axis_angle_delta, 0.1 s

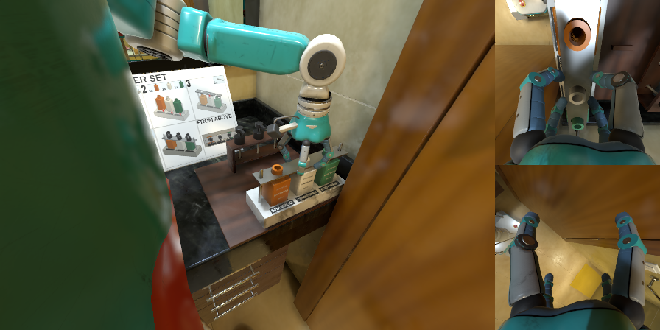R 239 -438 625, 56 -3 -83, -7 -100 -1, 126, tips 0 -73 123, 72 0 123, 0 72 123, -72 0 123. L 421 307 133, 4 0 -100, -64 77 -2, 50, tips 0 31 123, 32 0 123, 0 -32 123, -32 0 122. Base. Head 58 38. Camera 124 73 406, 41 67 -62, 85 -53 0

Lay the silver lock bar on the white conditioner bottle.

right position: -0.2 0.0 0.0; rotation: -0.05 -1.00 0.03 0.2
left position: -1.7 0.2 -0.1; rotation: 0.24 0.96 0.17 0.8; gripper: 3.5; thumb: 0.0 -1.9 -0.8; index: -2.8 0.0 -1.2; middle: 0.0 2.8 -1.2; ring: 2.7 0.0 -1.2
base: 0.0 0.0 0.0
